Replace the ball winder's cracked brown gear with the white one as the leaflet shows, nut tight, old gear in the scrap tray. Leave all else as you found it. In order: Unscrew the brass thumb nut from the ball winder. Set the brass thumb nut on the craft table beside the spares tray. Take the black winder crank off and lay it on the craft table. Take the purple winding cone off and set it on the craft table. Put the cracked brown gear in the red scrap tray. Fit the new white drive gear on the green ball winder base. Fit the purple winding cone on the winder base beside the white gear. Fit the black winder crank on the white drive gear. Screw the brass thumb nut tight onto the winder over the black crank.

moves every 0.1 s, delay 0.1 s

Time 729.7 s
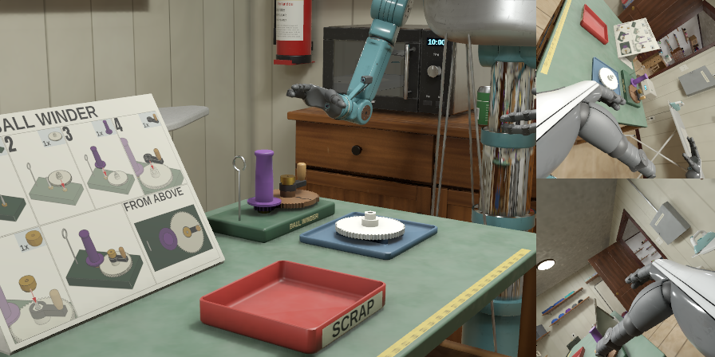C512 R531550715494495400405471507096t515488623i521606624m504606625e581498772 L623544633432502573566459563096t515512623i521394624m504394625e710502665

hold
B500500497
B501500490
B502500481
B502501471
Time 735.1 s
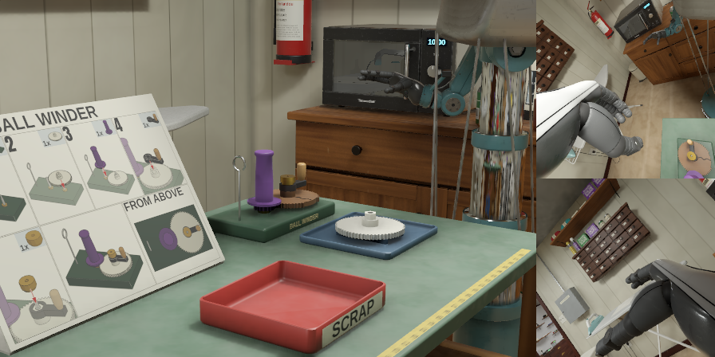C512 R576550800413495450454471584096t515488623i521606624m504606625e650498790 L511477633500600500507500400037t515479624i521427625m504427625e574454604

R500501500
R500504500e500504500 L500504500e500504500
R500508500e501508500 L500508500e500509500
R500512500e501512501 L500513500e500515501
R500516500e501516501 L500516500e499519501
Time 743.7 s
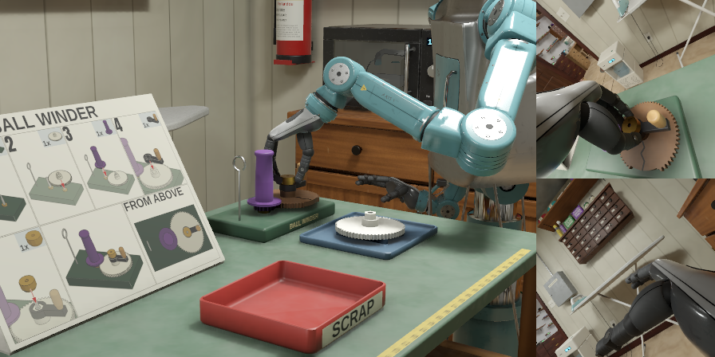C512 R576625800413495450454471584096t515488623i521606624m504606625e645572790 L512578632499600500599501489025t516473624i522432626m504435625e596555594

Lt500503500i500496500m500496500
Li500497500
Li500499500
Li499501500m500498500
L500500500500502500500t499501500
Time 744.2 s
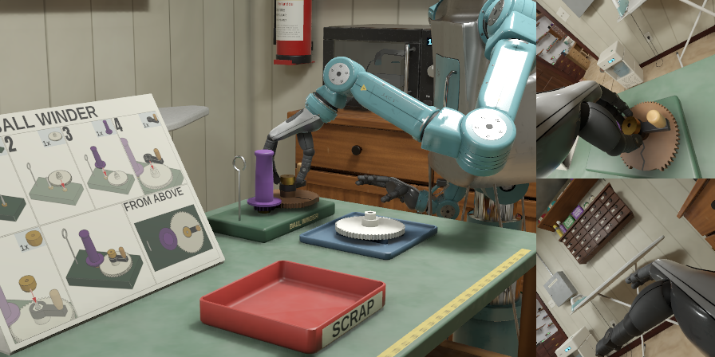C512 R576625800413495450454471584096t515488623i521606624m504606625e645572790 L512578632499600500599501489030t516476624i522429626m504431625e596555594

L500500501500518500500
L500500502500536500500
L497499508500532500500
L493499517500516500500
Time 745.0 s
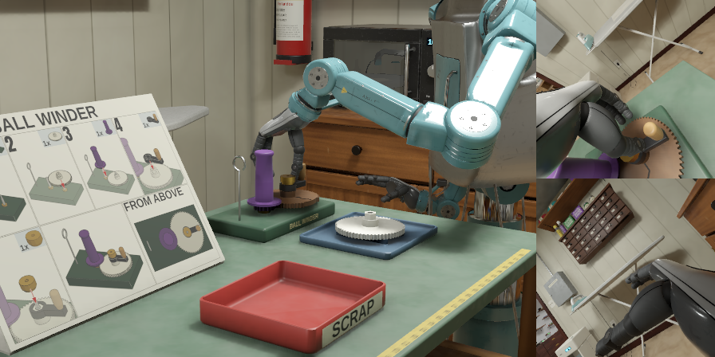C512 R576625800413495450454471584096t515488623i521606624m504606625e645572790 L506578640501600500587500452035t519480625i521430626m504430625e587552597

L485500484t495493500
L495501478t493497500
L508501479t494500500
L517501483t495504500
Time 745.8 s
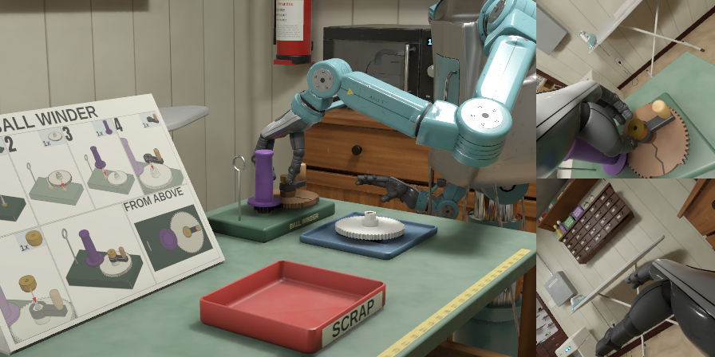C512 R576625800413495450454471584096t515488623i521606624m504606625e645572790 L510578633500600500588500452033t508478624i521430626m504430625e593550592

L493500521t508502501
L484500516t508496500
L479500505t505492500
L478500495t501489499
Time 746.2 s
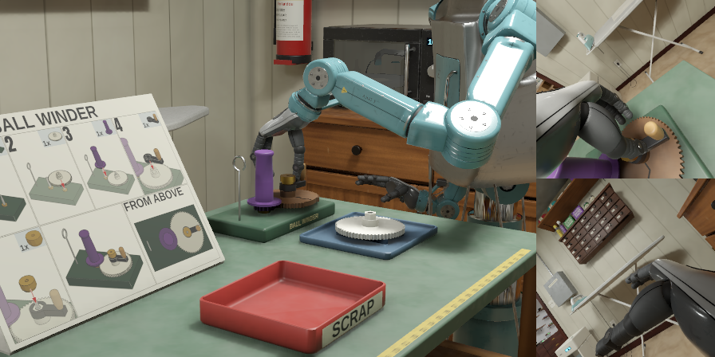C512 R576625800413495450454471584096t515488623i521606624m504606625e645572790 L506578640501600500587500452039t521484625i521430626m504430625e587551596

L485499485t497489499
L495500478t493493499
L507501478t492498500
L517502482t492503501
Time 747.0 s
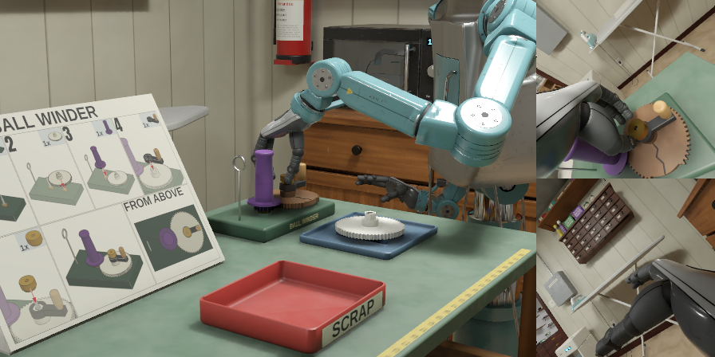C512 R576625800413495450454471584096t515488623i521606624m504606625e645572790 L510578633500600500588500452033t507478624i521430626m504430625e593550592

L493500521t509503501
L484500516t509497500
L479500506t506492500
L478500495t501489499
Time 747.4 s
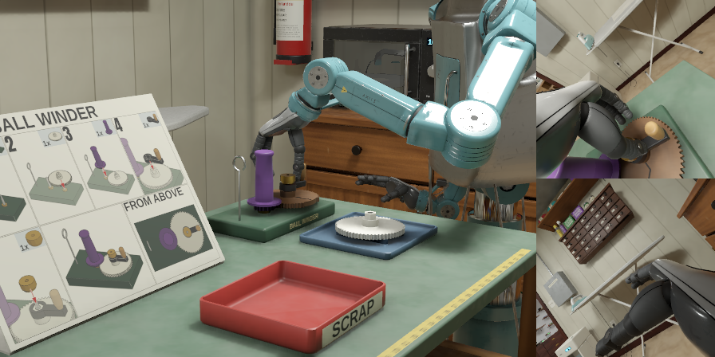C512 R576625800413495450454471584096t515488623i521606624m504606625e645572790 L506578640501600500588500452040t521486625i521430626m504430625e587551596

L485500485t497489499
L495501478t493492499
L507501478t491497500
L517502482t491503501
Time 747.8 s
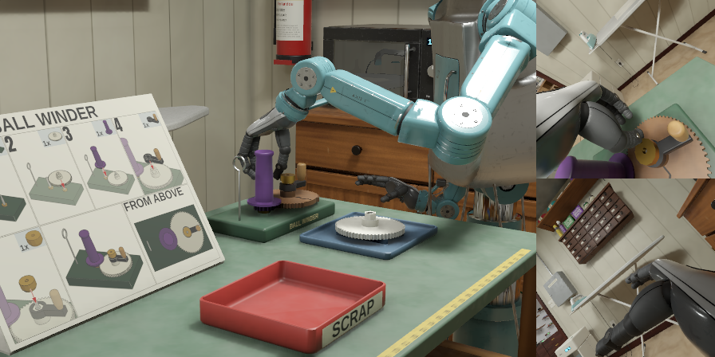C512 R575625800413495450454471584096t515488623i521606624m504606625e645572790 L503577634500600500588500452021t519466622i521430626m504430625e587550595

L523502492t493509502
L523503503t497513502
L516502514t502513502
L505501521t506509501
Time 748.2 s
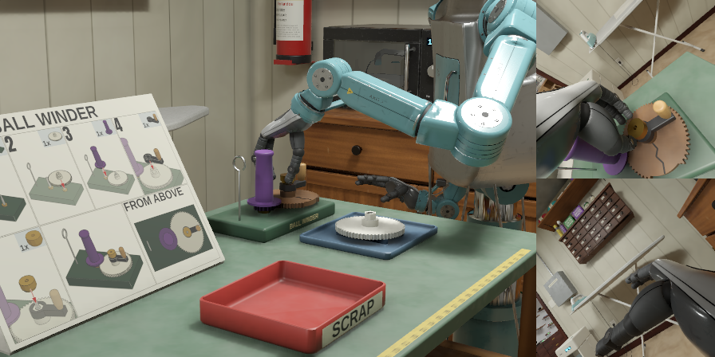C512 R576625800413495450454471584096t515488623i521606624m504606625e645572790 L510577633500600500588500452033t507478624i521430626m504430625e593550591

L493500521t508504501
L484500516t508498501
L479500506t506491500
L478500496t502487499
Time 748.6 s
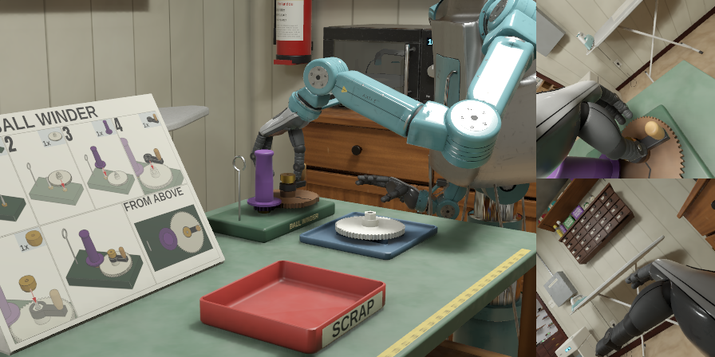C512 R576625800413495450454471584096t515488623i521606624m504606625e645572790 L506578640501600500588500452042t520487625i521430626m504430625e587551596

L485500485t497486499
L495500477t493491499
L507501477t491497499
L517502482t491503500
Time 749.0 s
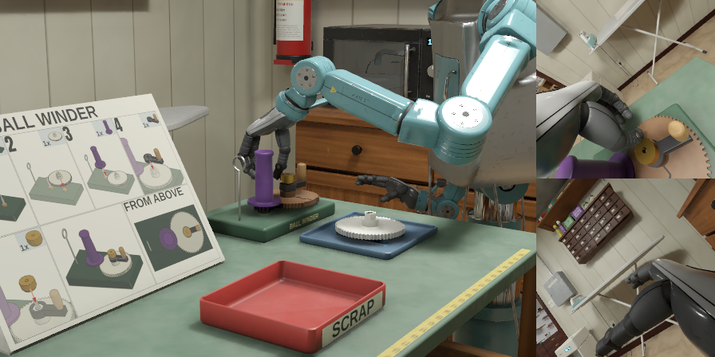C512 R575625800413495450454471584096t515488623i521606624m504606625e645572790 L503577633500600500588500452021t518466622i521430626m504430625e587549595

L522502493t494508502
L523502504t498512503
L516502514t502513503
L506501521t507509502
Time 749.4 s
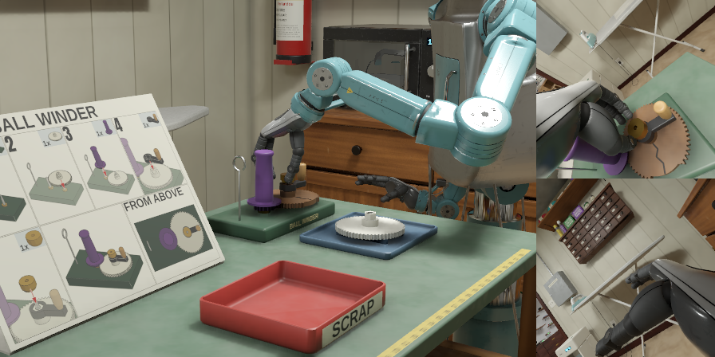C512 R576625800413495450454471584096t515488623i521606624m504606625e645572790 L511577633500600500588500452033t509478624i521430626m504430625e593550591

L492501520t507503500
L483500515t505498500
L479500504t502494499
L479500494t499493499
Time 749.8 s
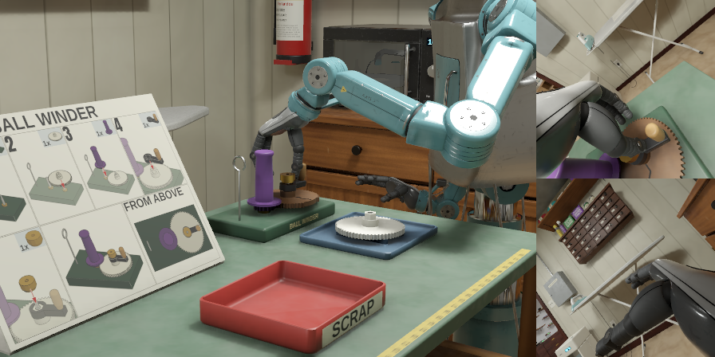C512 R576625800413495450454471584096t515488623i521606624m504606625e645572790 L506577640500600501588500452037t520482625i521430626m504430625e587551596

L486500484t495494499
L496501478
L508501479t495501500
L518501485t497504501
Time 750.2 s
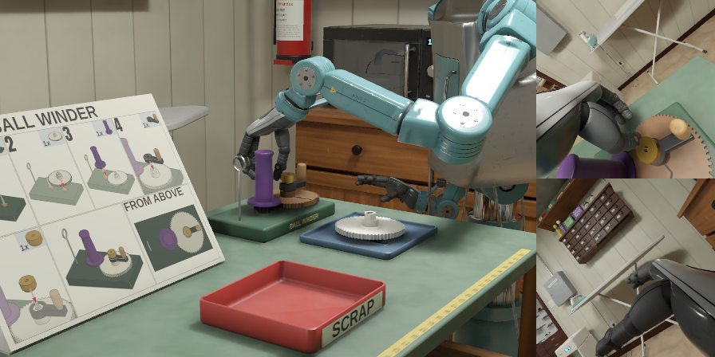C512 R575625800413495450454471584096t515488623i521606624m504606625e645572790 L503577633500600500588500452026t514471623i521430626m504430625e587549595

L522501495t499506501
L522501504
L517500507t504503501
L511499503t504500500
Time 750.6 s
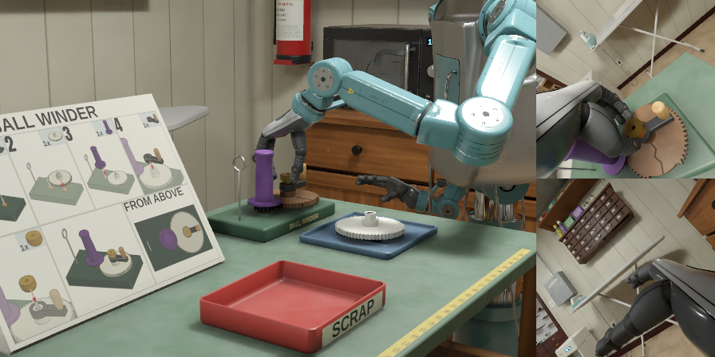C512 R576625800413495450454471584096t515488623i521606624m504606625e645572790 L511577632500600500588500452033t513478624i521430626m504430625e594549591

L505499499t503499500
Lt501498500
hold
hold
hold
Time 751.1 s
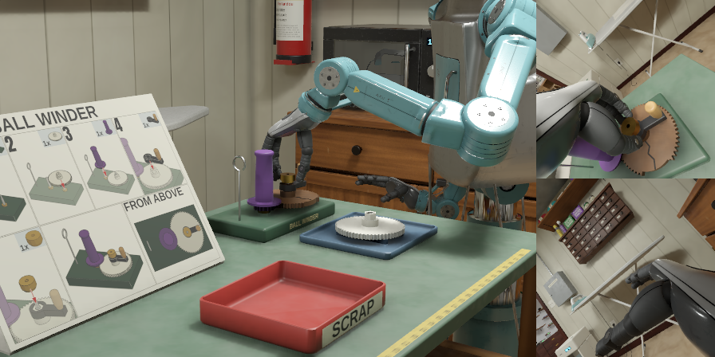C512 R576625800413495450454471584096t515488623i521606624m504606625e645572790 L512577632500600500588500452031t515477625i521430626m504430625e595549590

Lt500495500i500506500m500504501
Lt500494500m500509501
Li500507500m500505500
Lt500499500i500502500m500506500
Lt500494498i500505498m501501499
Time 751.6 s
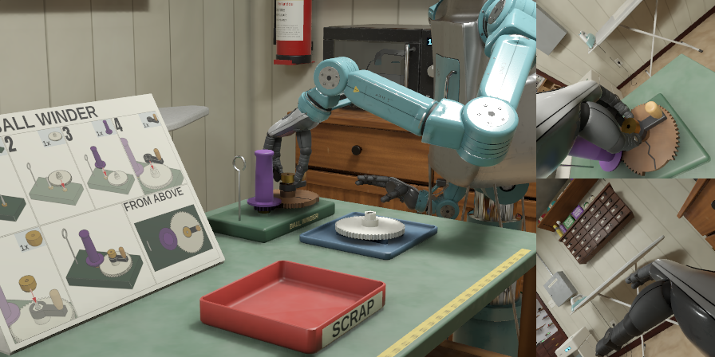C512 R576625800413495450454471584096t515488623i521606624m504606625e645572790 L512577632500600500588500452023t515474625i521434626m504436626e595549590

Lt501487496i499509497m501503498
Lt502482495i499512496m500504497
Lm500505498
L500500500500494500500t502484496
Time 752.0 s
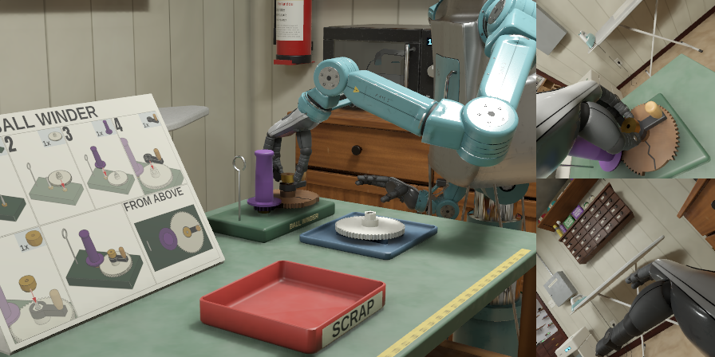C512 R576625800413495450454471584096t515488623i521606624m504606625e645572790 L512577632500600500588500452021t515472624i521435626m504436625e595549590

L500500500500480500500
L500500500500468500500e501514511
L500500500500462500500
L500499500500466500500
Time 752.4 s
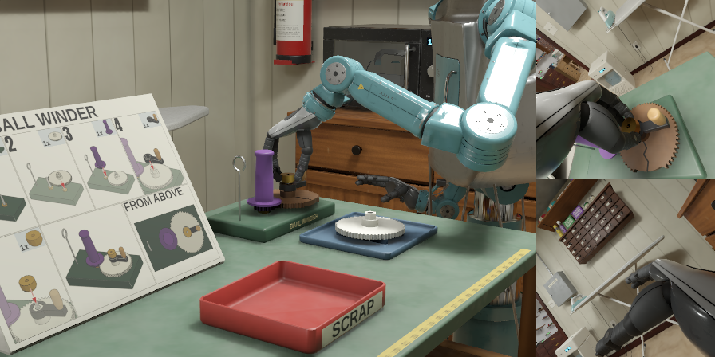C512 R576625800413495450454471584096t515488623i521606624m504606625e645572790 L512577632500600500599500489021t515472624i521435626m504436625e595554594

L500498501500481500500
L500497500
L500498500
hold
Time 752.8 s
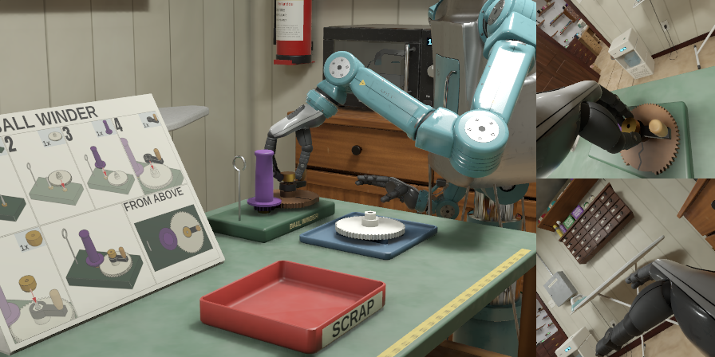C512 R576625800413495450454471584096t515488623i521606624m504606625e645572790 L512576632500600501600500506021t515472624i521435626m504436625e593555596

hold
L502490500500499500500
L507482500500498500500
L522485499500493500500t501486496m500504499
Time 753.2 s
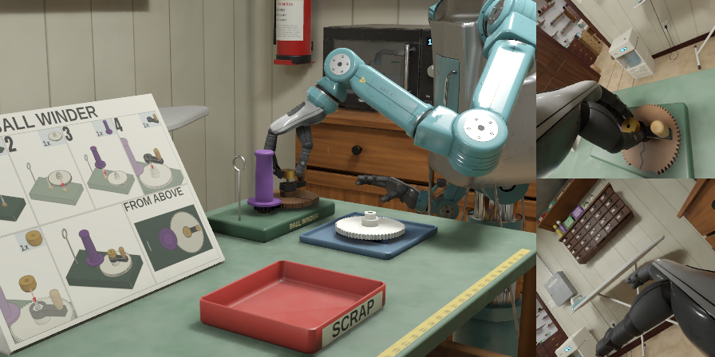C512 R575625800413495450454471584096t515488623i521606624m504606625e645572790 L513573632500600501600500507021t515472624i521435626m504436625e593555596

L536494494500487500500i500511497
L540502477500482500500t501487496
L537506459500479500500
L531508447500479499500i499510497
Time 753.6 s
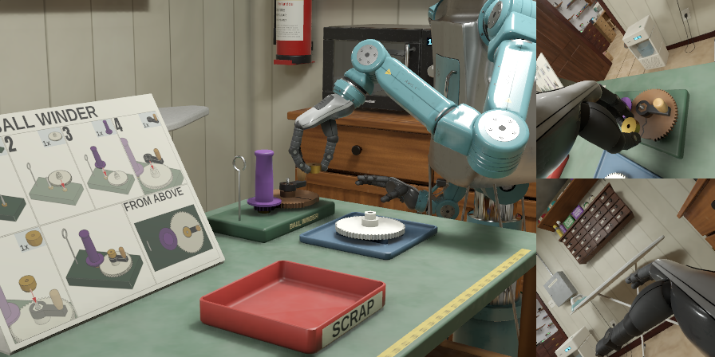C512 R576625800413495450454471584096t515488623i521606624m504606625e645572790 L528572623499600501595501530021t515472624i522435626m504436626e605554590

L527508442499479499500
L524507441499479499500
L523507441500480499500
L523507441500480500500
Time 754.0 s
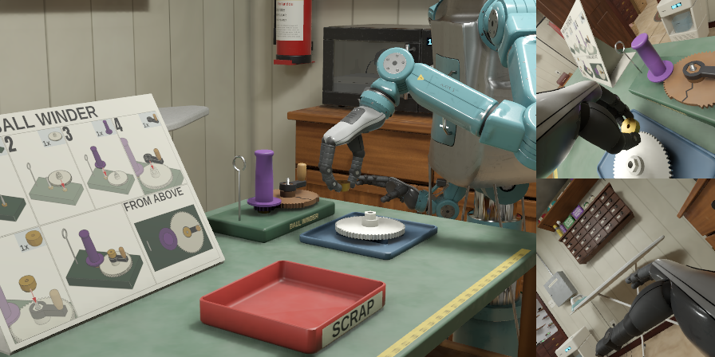C512 R576625800413495450454471584096t515488623i521606624m504606625e645572790 L538575599500600501583500556021t515472624i521435626m504436625e622549583

L523508440499479500500
L521509440499479500500
L516511441499479499500
L502514446499480499500
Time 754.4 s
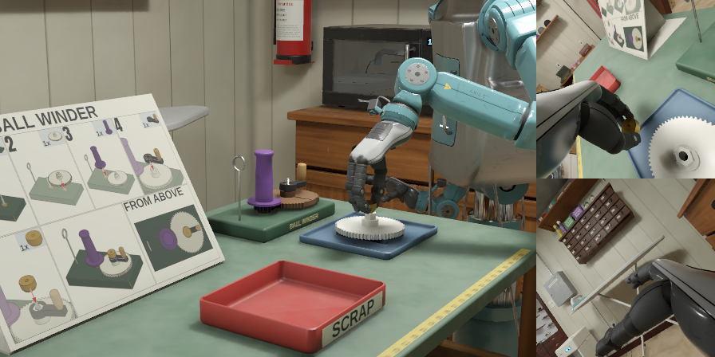C512 R576625800413495450454471584096t515488623i521606624m504606625e645572790 L546579574500600501562500578021t515472624i521435626m504436625e632549584

L489518454500482500500
L484520466499486500500
L486521478499490500500
L491523490
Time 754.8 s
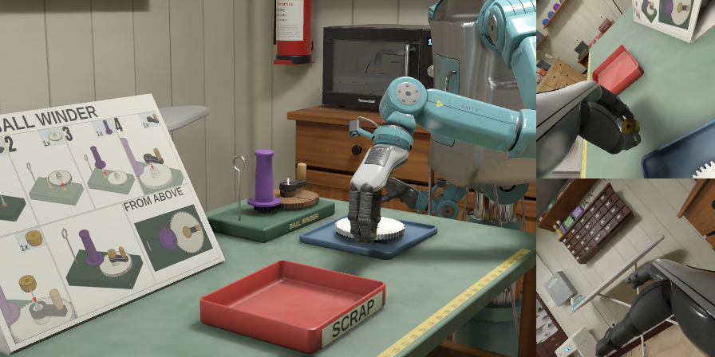C512 R575625800413495450454471584096t515488623i521606624m504606625e645572790 L541587559500600500545500589021t515472624i521435626m504436625e624551584

L496524497
L499519500
L500513500
L500507500
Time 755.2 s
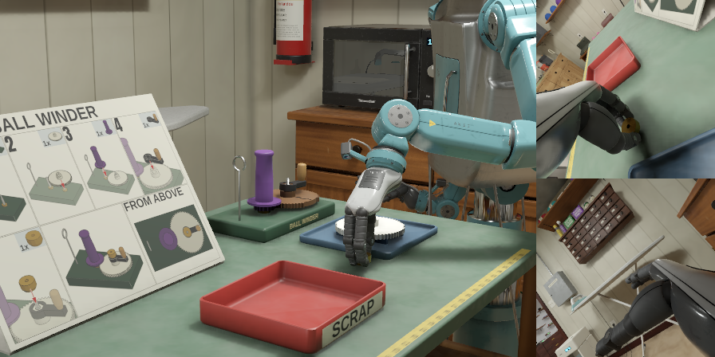C512 R576625800413495450454471584096t515488623i521606624m504606625e645572790 L540595558500600500544500590021t515472624i521435626m504436625e624553587

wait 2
Lt501493499i500505499m500502499
Lt500501500i500501500m500501500
Li500499500m500499500
Lt500501500i500498500m500498500
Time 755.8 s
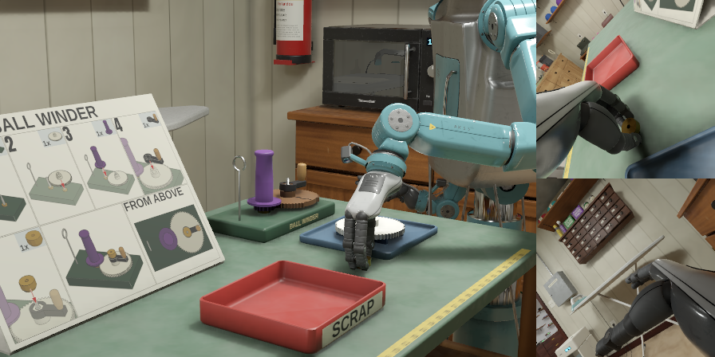C512 R576625800413495450454471584096t515488623i521606624m504606625e645572790 L540595558500600500544500590024t515474624i522434626m504436626e624554587

Lt500501500i500497500m500497500
Lt500502500i500497500m500497500
Lt500509500i500491500m500490500
Lt501513500i499487500m500489500
Lt501513500i499487500m500491500
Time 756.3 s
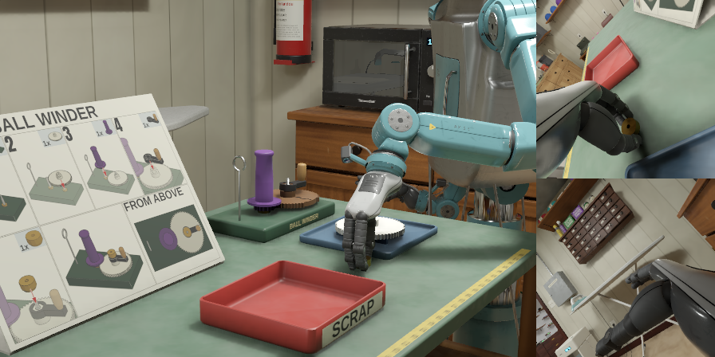C512 R576625800413495450454471584096t515488623i521606624m504606625e645572790 L540595558500600500544500590035t515479624i522428626m504429625e624554587

Lt500506500i499491499m501494500
Lt500499500
Lt500496500i500501500
L500494500i501501501m500499500e499495496
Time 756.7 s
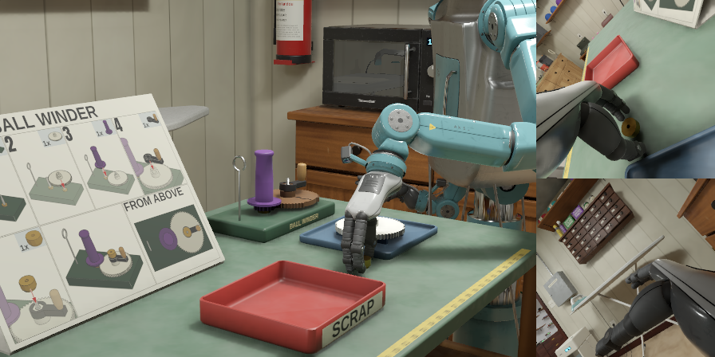C512 R576625800413495450454471584096t515488623i521606624m504606625e645572790 L540595558500600500544500590052t515487624i520417625m504422625e624554587

L500481501t500492499i500504500m500502499
L506471509500504500500t500488498i500507499m500505499
L516468524500512500500t501487498i500508499m500506499
L517472540500519500500t500504501i500500501m500499501
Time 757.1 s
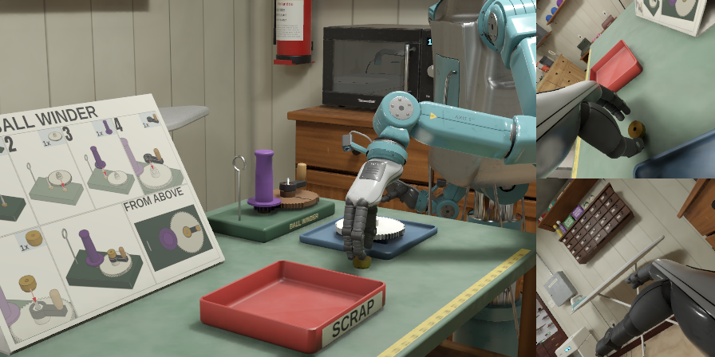C512 R575625800413495450454471584096t515488623i521606624m504606625e645572790 L541587561499600500547500588037t515476623i521423625m504425624e628550584

L508478552500524499500t499509502i500498501
L494484558500525499500
L483488559501525499500e487493493
L477489559501525500500t500502500e477492492
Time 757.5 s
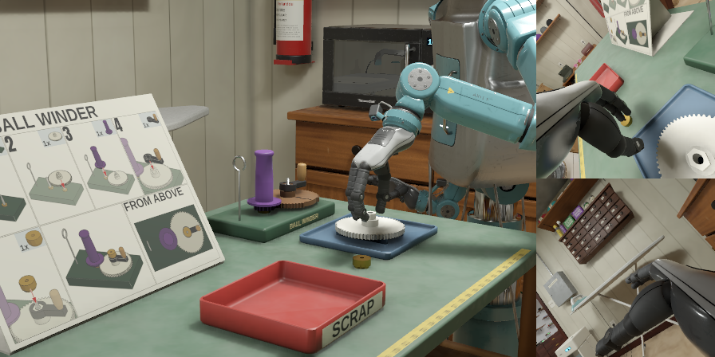C512 R576625800413495450454471584096t515488623i521606624m504606625e645572790 L543578582500600499573501568045t515482625i521423626m504423625e630548583

L475490559501525500500
L474490559501524500500
L474490559501524500500
L473490559501525500500
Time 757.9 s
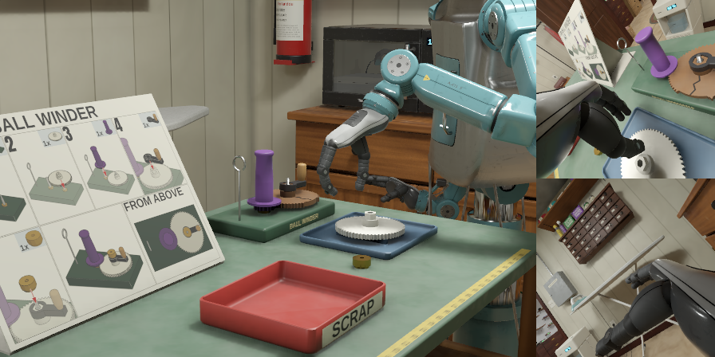C512 R576625800413495450454471584096t515488623i521606624m504606625e645572790 L534574607500600500592500539046t515484625i521423626m504423625e616547582

L471490556501525500500
L467491545501524501500
L463493528501521501500
L465495513501517501500
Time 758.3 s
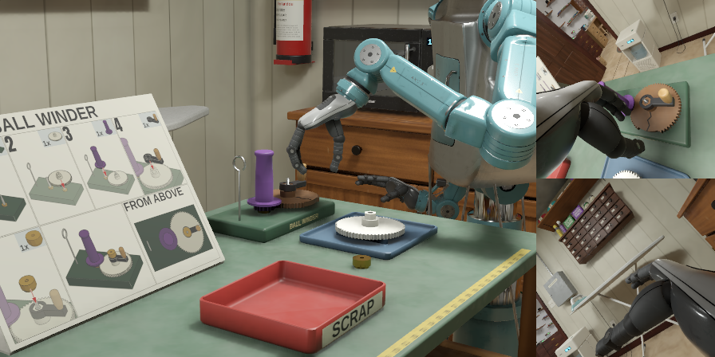C512 R575625800413495450454471584096t515488623i521606624m504606625e645572790 L522570627500600500600500506046t515484625i521423626m504423625e599550589

L471496504500512501500
L481498500500507500500
L491499500
L498500500500501501500
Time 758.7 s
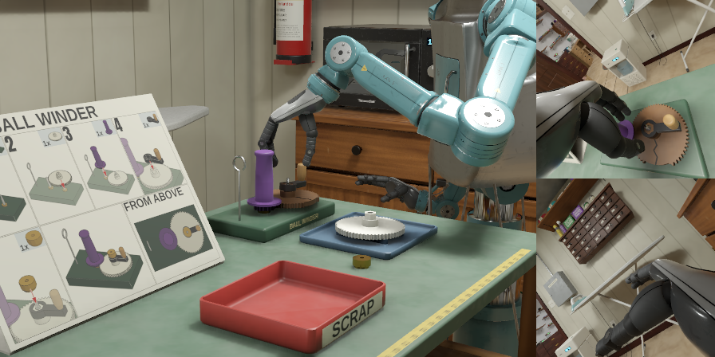C512 R576625800413495450454471584096t515488623i521606624m504606625e645572790 L512569629501600500600499491046t515484625i521423626m504423625e592549591

L500500500
hold
L500501500
L500509504
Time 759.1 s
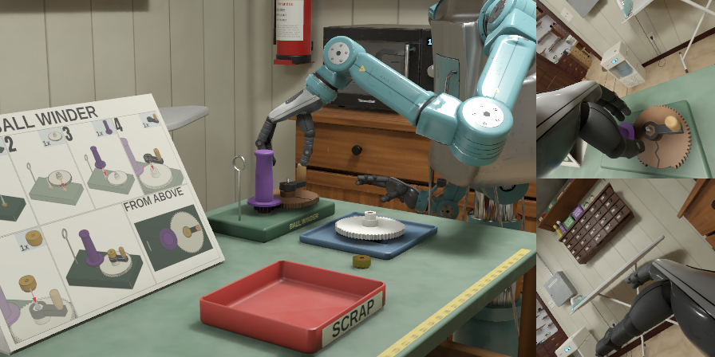C512 R576625800413495450454471584096t515488623i521606624m504606625e645572790 L512569629500600500600500490046t515484625i521423626m504423625e593549591

L500518508500499500500
L501523508
L501522505501499500500
L500519503
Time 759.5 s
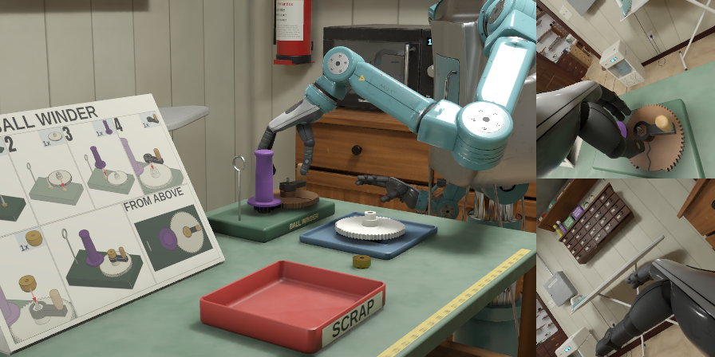C512 R576625800413495450454471584096t515488623i521606624m504606625e645572790 L512576632500600500600500491046t515484625i521423626m504423625e595553593

L500515501
L500509500
hold
hold
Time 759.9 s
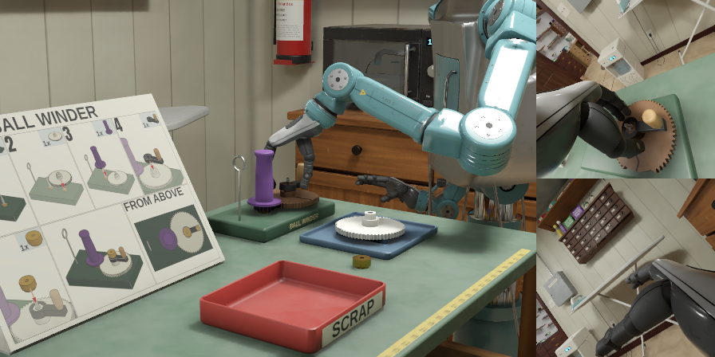C512 R576625800413495450454471584096t515488623i521606624m504606625e645572790 L512581632500600501600500491046t515484625i521423626m504423625e596554594

hold
Lt500493500i500506500m500506500
Lt500488500i500512500m500511500
Lt500487500i500513500m500512500
Lt500496499i500503499m500502499
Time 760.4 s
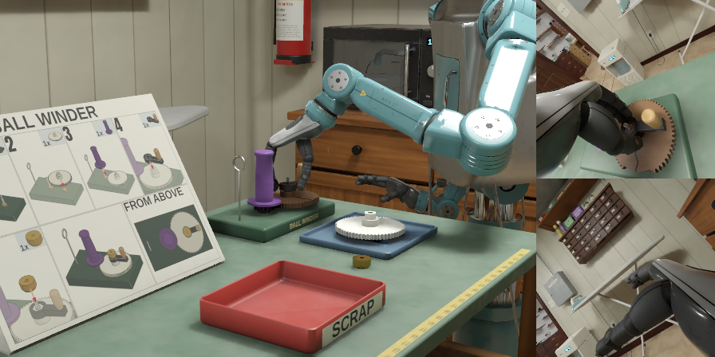C512 R576625800413495450454471584096t515488623i521606624m504606625e645572790 L512581632500600501600500491027t515474625i521432626m504432626e596554594

Lt501489497i500506498m500503499
Lt502479493i500512496m500506497
Lt503475491i499516495m500509497
Li499516495
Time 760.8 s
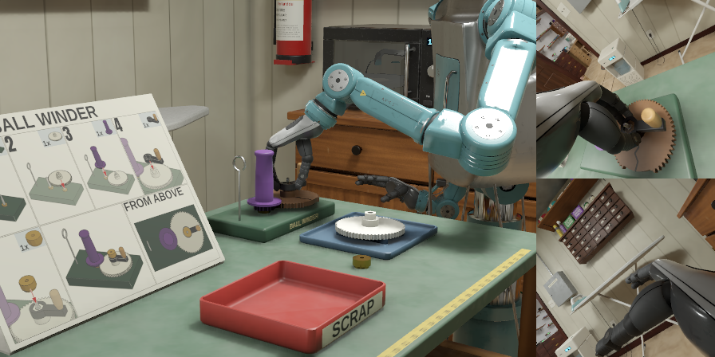C512 R576625800413495450454471584096t515488623i521606624m504606625e645572790 L512581632500600501600500491024t515471624i521433625m504432625e596554594

L500494500i499517495m500509497
L500484500t502477492
L502478500
L507477500500499499500
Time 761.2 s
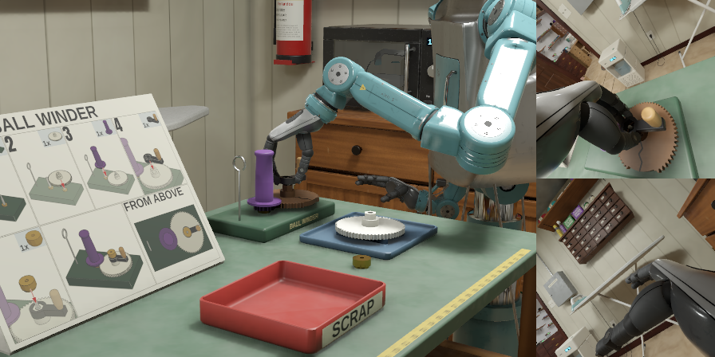C512 R576625800413495450454471584096t515488623i521606624m504606625e645572790 L512576632500600501600500491024t515471624i521433625m504433625e595553593

L517482496500496499500
L531493489500492500500
L535503475500490500500
L527507457500489500500
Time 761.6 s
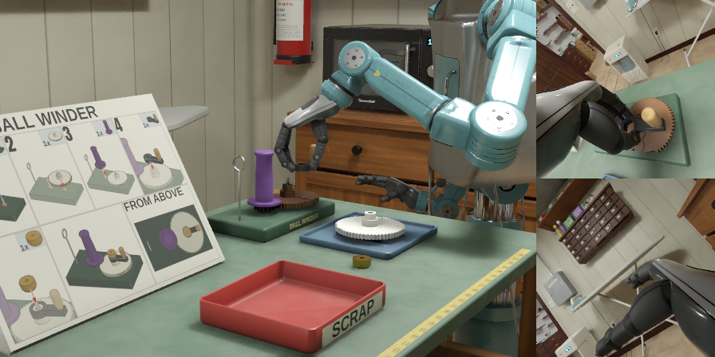C512 R576625800413495450454471584096t515488623i521606624m504606625e645572790 L523572627500600501600500501024t515471624i521433625m504433625e603550587

L516508443501488499500
L511508438501489499500e536482483
L509508438500489499500
L509508438500489500500
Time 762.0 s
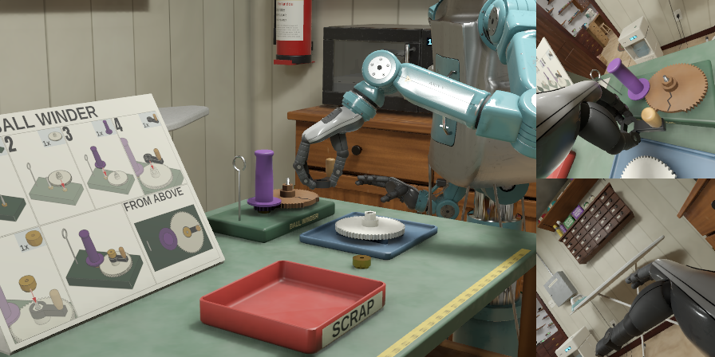C512 R576625800413495450454471584096t515488623i521606624m504606625e645572790 L528576603500600502599499517024t515471624i521433625m504433625e618543579

L507509438500488500500
L505510438500488500500
L496513443499489500500
L485516451499490500500
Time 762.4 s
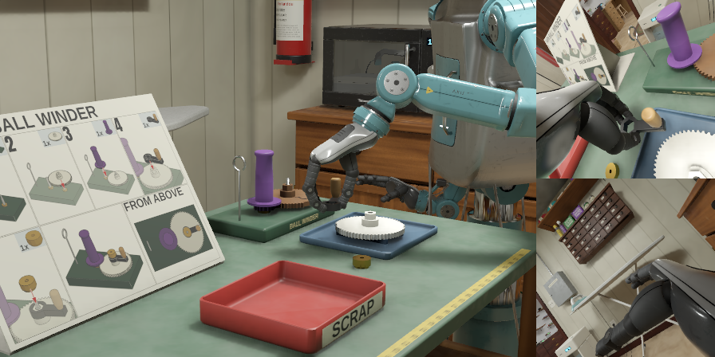C512 R576625800413495450454471584096t515488623i521606624m504606625e645572790 L529580577500600503594499533024t515471624i521433625m504433625e624540578

L479519463499491500500
L480520476500493500500
L486522487500496500500
L493523495
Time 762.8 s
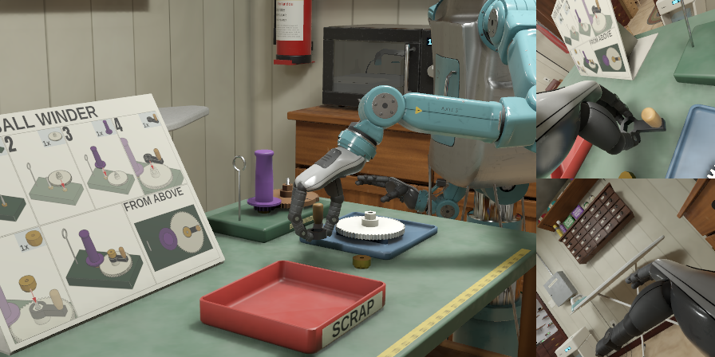C512 R575625800413495450454471584096t515488623i521606624m504606625e645572790 L521588566500600503591498542024t515471624i521433625m504433625e616543580

L497521499
L499516500
L500510501
L500505501
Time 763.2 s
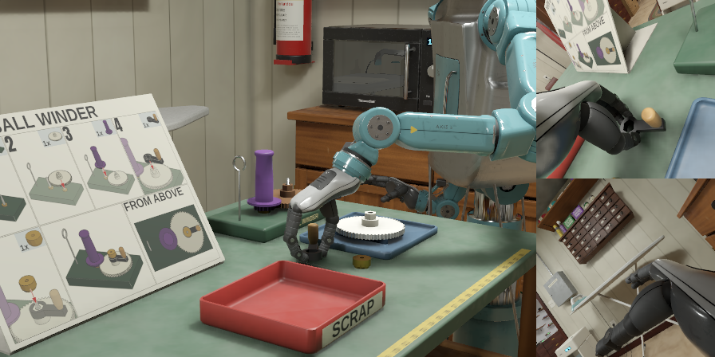C512 R576625800413495450454471584096t515488623i521606624m504606625e645572790 L520595565500600503591499542024t515471624i521433625m504433625e615546582

hold
hold
Lt501488497i500509498m500505499
Lt500499500i500500501m500500501
Lt500501500i500499500m500499500
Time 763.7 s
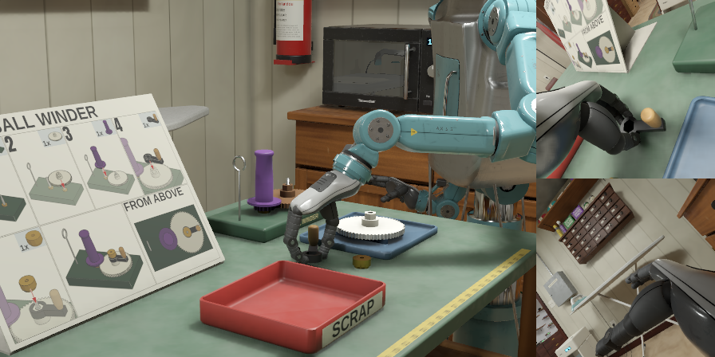C512 R576625800413495450454471584096t515488623i521606624m504606625e645572790 L520595565500600502591499543025t515473624i521433626m504433625e615546582

Lt500501500i500498500m500498500
Lt500501499i500497499m500497499
Lt500501500i500496500m500496500
Lt500509500i500490500m500490500
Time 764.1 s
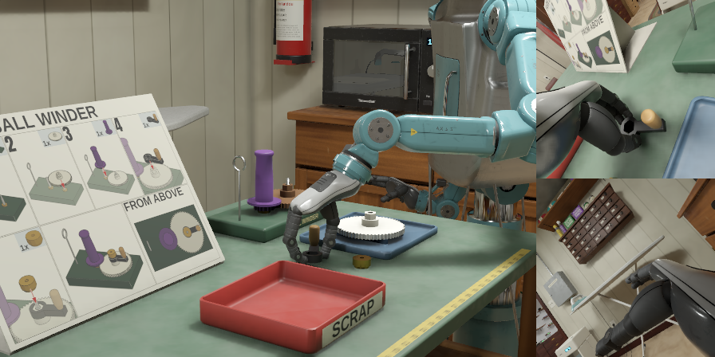C512 R576625800413495450454471584096t515488623i521606624m504606625e645572790 L520595565500600502591499542029t515475624i521431625m504430625e615546582

Lt501517500i500482500m500483500
Lt501513500i500482500m501483500
Lt500506500i500486499m501487500
Li500496500m501492500
